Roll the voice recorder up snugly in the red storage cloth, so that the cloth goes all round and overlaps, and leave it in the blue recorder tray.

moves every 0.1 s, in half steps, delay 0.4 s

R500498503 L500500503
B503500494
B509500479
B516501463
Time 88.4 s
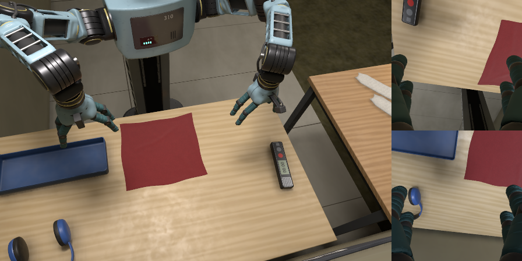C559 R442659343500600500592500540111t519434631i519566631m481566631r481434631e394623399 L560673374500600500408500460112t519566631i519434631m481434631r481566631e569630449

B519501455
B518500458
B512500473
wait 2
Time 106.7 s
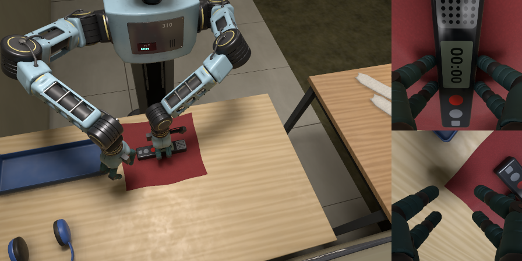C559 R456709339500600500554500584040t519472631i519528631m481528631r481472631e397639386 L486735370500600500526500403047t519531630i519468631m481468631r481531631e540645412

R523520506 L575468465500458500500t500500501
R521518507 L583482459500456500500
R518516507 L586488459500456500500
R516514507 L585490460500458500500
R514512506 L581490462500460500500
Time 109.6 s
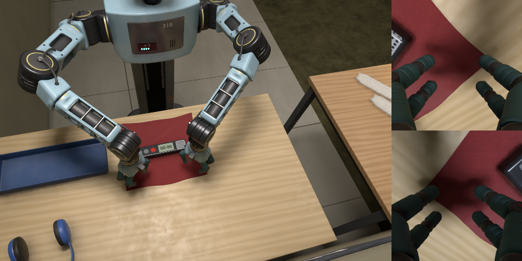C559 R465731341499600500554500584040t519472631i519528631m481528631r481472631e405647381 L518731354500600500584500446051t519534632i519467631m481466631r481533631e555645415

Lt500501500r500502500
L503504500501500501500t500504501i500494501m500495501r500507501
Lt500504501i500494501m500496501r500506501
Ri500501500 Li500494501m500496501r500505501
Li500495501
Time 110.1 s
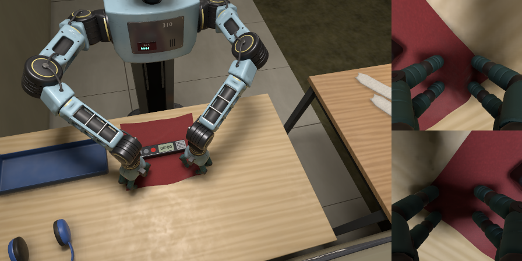C559 R464738341500600499554501584039t519472631i519528631m481528631r481472631e406651380 L518738355500600500584500446032t519525630i519477630m481476630r481523630e555650414

R501504504t500505500i500495500m500494500r500506500 L500504503t500496500i500504500m500504500r500497500
R503504506 L496504504r500496500
R504504510t500505500i500495500 L493504507t500495500i500505500m500505500
R506504511t500505500i500495500m500494500r500506500 L490504507t500495500i500505500m500505500r500496500
R506504511t500505500i500495500m500494500r500506500 L490504507t500495500i500505500m500505500r500496500
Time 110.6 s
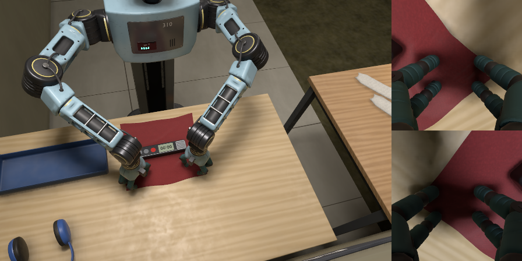C559 R464738341500600499554501584039t519472631i519528631m481528631r481472631e406652380 L518738355500600500584500446039t519528631i519472631m481472631r481528631e555651414

R506502511t500505500i500495500m500495500 L489504509t500495500i500505500m500505500r500496500
R506502511t500505500i500495500m500495500r500505500 L490504510t500496500i500504500m500504500r500496500
R507502513t500505500i500495500m500495500r500505500 L490504510t500496500i500504500m500504500r500496500
R507504513t500505500i500496500m500495500r500505500 L490502510t500496500i500504500m500504500r500496500
R507502513t500505500i500496500m500495500r500505500 L489502509t500496500i500504500m500504500r500501500
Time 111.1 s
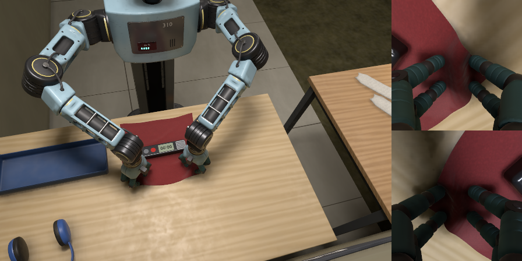C559 R466738343500600499554501584024t519480631i519520631m481520631r481479631e407651380 L517738356500600500584500446025t519521631i519479631m481479631r481523631e555650414

R506502511t500505500i500496500m500495500r500505500 Lt500496501i500504501m500504501
Rt500505500i500496500m500496500r500505500 L494502506t500496501i500504501m500504501
Rt500504500i500496500m500496500r500505500 Lt500496500i500504500m500504500
Rt500504500i500496500m500496500r500505500 Lt500495500i500505500m500505500
Rt500504500i500496500m500496500r500504500 Lt500495500i500505500m500505500
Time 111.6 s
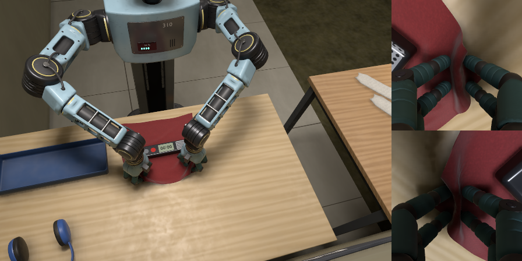C559 R467738345500600499554501584010t519487631i519513631m481512631r481486631e407651380 L515738357500600500584500446013t519515631i519486630m481486630r481520630e555649414

Rt500504500i500496500m500495500r500504500 Lt500495500i500505500m500505500
Rt500505500i500495500m500495500r500505500 Lt500495500i500505500m500505500r500501501
Rt500501500i500494500m500494500r500506500 Lt500499500i500506500m500505500
Ri500498499m500498499r500507499 Li500501499m500505500
Rt500509496i500488494m500488494r500512494 Lt500496498i500504498m500501499r500498499
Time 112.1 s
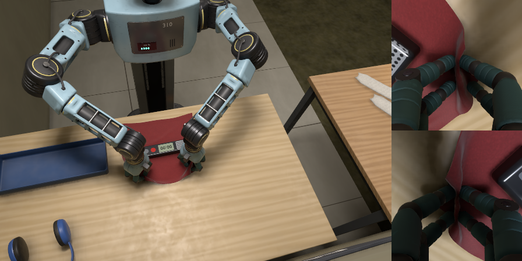C559 R467738345500600499554501584001t519492631i519509631m481508631r481491631e407651380 L514738358500600500584500446001t519509631i519492631m481492631r481521631e554649414

Rt500519490i500474485m500473484r500526484 Lt500486493i500518490m500515491r500482494
Rt500527484i500463474m500462473r500536473 Lt500477488i500531480m500526481r500469486
Rt500528482i500461471m500461470r500538471 Lt500472483i500538472m500531475r500465480
Lm500529476
Lt500473483
R500504503501498501500 L501502501500504500500
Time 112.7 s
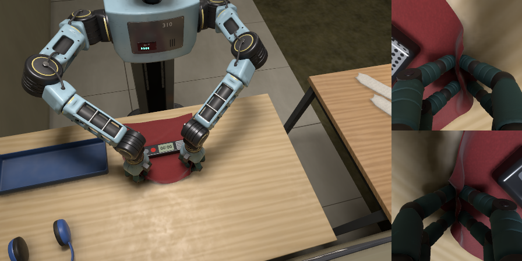C559 R467738345500600499554501584000t519493632i519509632m481508632r481492632e407651380 L514738358500600500584500446000t519508631i519492632m481499629r481518630e554649414

R500498506501488501500 L501498504500512500500
R499492510500476500500 L500494508499524501500
R497486511500466500500 L500486511499534501500
R497480514500460500500 L500480514497540500500
R497478517500456500500 L499478516499544499500
R496478518500456500500 L499480516500544500500
R497478517500456500500 L500480514500544500500
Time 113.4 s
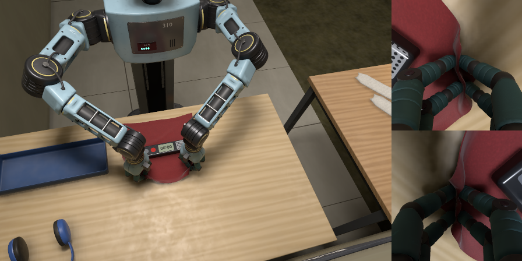C559 R467738346500600500549500587000t519493632i519509632m481507632r481492632e407650380 L514738358500600501581500441000t519508631i519492631m481501629r481516629e555649414

R497478517500456500500 L500482514500544500500
R497480517501456501500 L499482516500544500500
R496482518501456501500 L500482517500544500500
R494484520500456500500 L499484518500544500500
R496484521500456500500 L499486518501544499500
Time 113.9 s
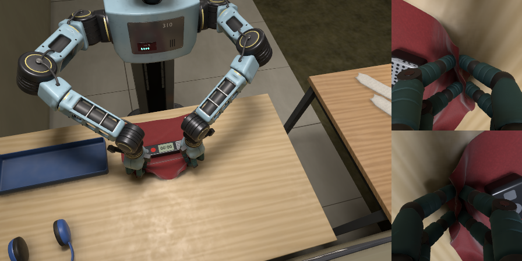C559 R466733349500600500518500598000t519493632i519509632m481507632r481492632e403649381 L514734361500600500557500418000t519508631i519492631m481501629r481516630e558647416

R494486523500456500500 L499488521501544499500
R496488524500456500500 L499488521500544500500
R493490524500456500500 L497490523500544500500
R494492525500456500500e493492504 L497492523500544500500
R494494525501456501500 L499494524500542500500
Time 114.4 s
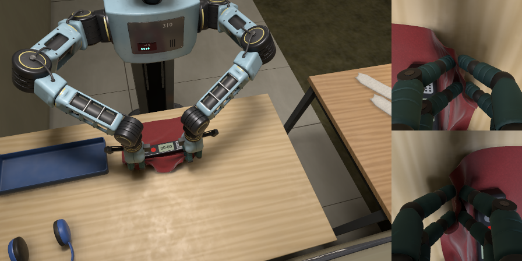C559 R466729353500600500484500599000t519493632i519509632m481507632r481492632e400648382 L513730364500600500526500404000t519508631i519492631m481501629r481516630e561645417

R493498527501456501500 L499496524500544500500
R493500527500456500500 L499500524500544500500
R492504525500456500500 L499502524500544500500
R493506524500456500500 L500504525500544497500
R493510524501458501500 L501506524500542497500
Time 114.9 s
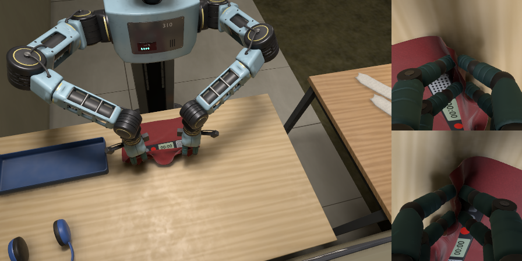C559 R465727358500600500452500587000t520493632i519509632m481507632r481492632e397646384 L512728368500600500493500400000t519508631i519492631m481501629r481516630e563645419

R494510520499460501500 L501508521500540500500e506502503
R496510518499466501500 L503510517500534500500
R499506513500478500500 L501506510500522500500
hold
hold
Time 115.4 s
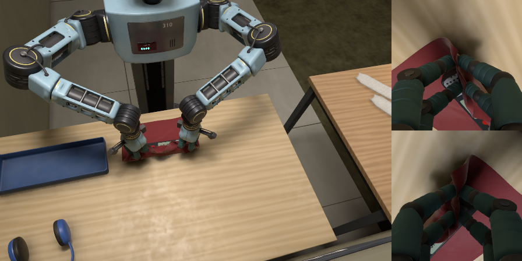C559 R464728363500600501425500566000t520493632i519509632m481507632r481492632e395647384 L512729373500600499460499409000t519508631i519492631m481501628r481516630e566645420

hold
hold
hold
Rt499524486i500466476m500465475r500534476 Lt499477486i500534476m500524481r500471484
Rt499507494i500485490m500485490r500514490 Lt499493494i500515490m500505494r500486493
Rt499486499i500510498m500511498r500489498 Lt499513500i500489499m500480502r500505501
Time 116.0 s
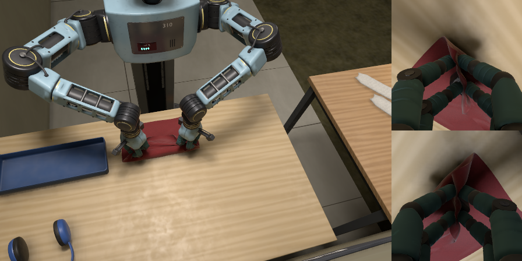C559 R463730365500600501416500554000t520493631i519509632m481507632r481493632e394648385 L512730375500600500446500416000t519508631i519492631m481501628r481516630e567645420

Rt499479500i500519500m500521499r500480500 Lt499520500i500479500m500471503r500512502
Rt499477501i500523501m500524500r500477501 Lt500522501i500476501m500469503r500516503
Rt500488501i500515501m500516501r500485501 Lt500512500i500484500m500483501r500511501
Rt500497500i500506500m500506500r500494500 Lt500503500i500494500m500494500r500505500
Lr500501500
R500492503m500499500 L500490503
R500478503 L499476504i500501500
R496460513 L499458516
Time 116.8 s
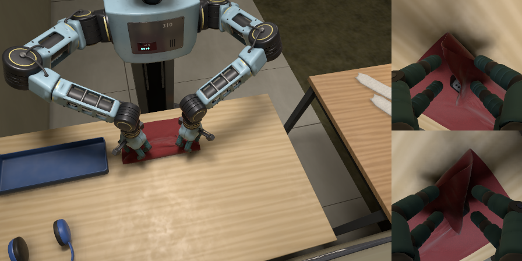C559 R463730365500600501416500554040t519471631i519527631m481528631r481473631e394648385 L512730375500600500446500416041t518529631i519472631m481472631r481527631e567645420

R490444533 L494444534
R482444558 L490444561
R472458582e462478527 L483458588
R468474598 L480474602
R466482599 L480484605
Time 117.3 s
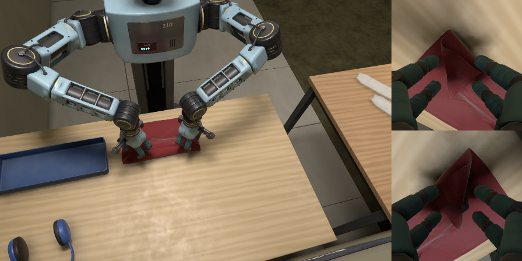C559 R463727365500600501416500554040t519472631i519528631m481528631r481472631e393647385 L512726376500600499446499416040t518528631i519472631m481472631r481528631e567643421

R470488586 L485488592503498500500e510476521
R477492568501500501500 L487490572
R486496545 L492494548
R493498524
hold
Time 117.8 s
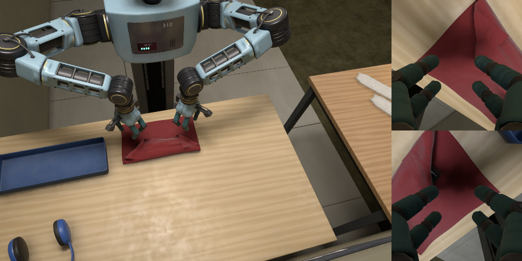C559 R457718382500600500416500554040t519472631i519528631m481528631r481472631e384643391 L509718393500600499446499416040t518528631i519472631m481472631r481528631e572636428

hold
L500500503
hold
R500506503 L500508503
R500520500 L501522504
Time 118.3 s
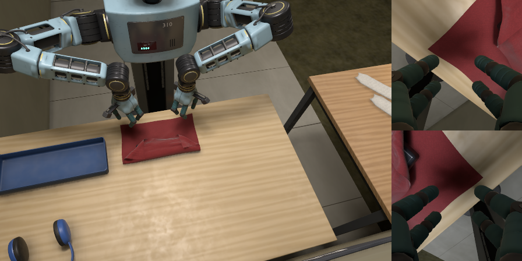C559 R454717392500600500416500554040t519472631i519528631m481528631r481472631e380643394 L507716403500600500447500415040t518528631i519472631m481472631r481528631e573633430

R499542496 L504544504
R497566494 L504566504500502500500
R497576494e514524483 L504578504
R499576496e518524482 L504578504
R499566499e513526484 L504566504
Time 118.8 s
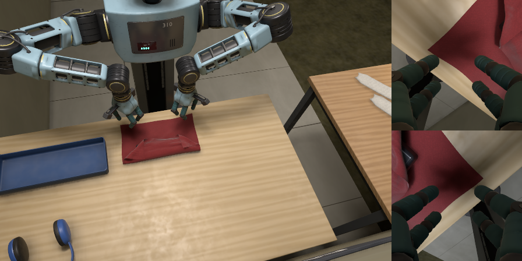C559 R454719391500600500416500554040t519472631i519528631m481528631r481472631e381643393 L507719403500600500447500415040t518528631i519472631m481472631r481528631e573634430

R500552500e504536487 L501552504
R499536501e499534493 L500536503
L500518503
hold
hold
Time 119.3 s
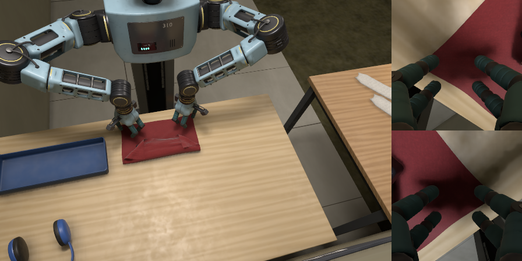C559 R454735390499600501416499554040t519472631i519528631m481528631r481472631e384649390 L508735404500600501446501416040t518528631i519472631m481472631r481528631e571641425

R501502501t500505500i500495500m500495500r500505500 Lt500495500i500504500m500505500r500495500
R504502499 L499502499
R507502499t500505500 L497502497i500504500
R508502497t500505500i500495500m500495500r500505500 L496502493t500495500i500504500m500504500r500495500
R510502496t500505500i500495500m500495500r500505500 L496502493t500495500i500504500m500504500r500495500
R510502496t500505500r500505500 L494502492t500495500i500504500m500504500r500495500
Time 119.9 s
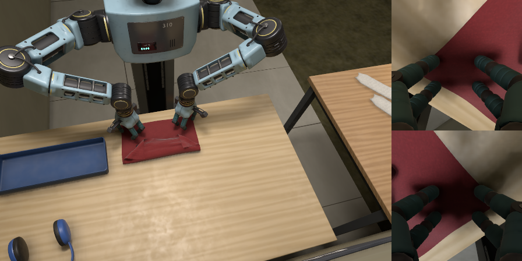C559 R454738390500600500416500554039t519472631i519528631m481527631r481472631e384653389 L508738404500600500446500416039t518528631i519472631m481472631r481528631e570643423

R510502496t500505500i500496500m500495500r500505500 L494504492t500495500i500504500m500504500r500495500
R510502496t500505500i500496500m500496500r500504500 L494502492t500495500i500504500m500504500r500496500
R510502496t500504500i500496500m500496500r500504500 L494502492t500496500i500504500m500504500r500496500
R510502496t500504500i500496500m500496500r500504500 L494502492t500496500i500504500m500499500r500496500
R510502496t500504500i500496500m500496500r500504500 L494502492t500496501i500504501r500496501
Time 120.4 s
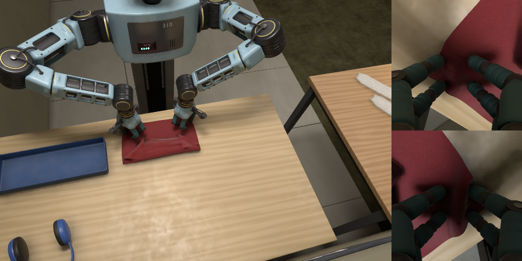C559 R455738389500600500416500554024t519480631i519521631m481520631r481480631e386653388 L507738402500600500446500416025t518520631i519478631m481478631r481521631e569643423

R507502496499500499500t500504501i500496501m500496501r500504501 Lt500496501r500497501
Rt500503501i500501501m500496501r500503501 Lt500496501i500498501r500496501
Rt500504500m500496500r500504500 Lt500495500r500496500
Rt500505500m500495500r500505500 Lt500494500r500495500
Rt500505500i500502500m500495500r500505500 Lt500494500i500498500r500495500
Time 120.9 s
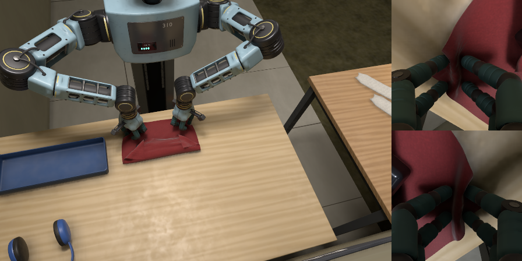C559 R457738388499600500416499554011t519488630i519516631m481515631r481487630e388653387 L505738400500600500446500416013t518512631i519483631m481480631r481514631e567644421

Rt500505500m500495500r500505500 Lt500494500r500495500
Rt500501500m500495500r500505500 Lt500500499r500495500
Rm500494499r500506499 Lm500499500r500495500
Rt500502499i500499500m500497499r500503499 Lt501497499i500501499r500498499
Rt500511494i500484494m500483491r500517491 Lt501488495i500515494m500515495r500486492
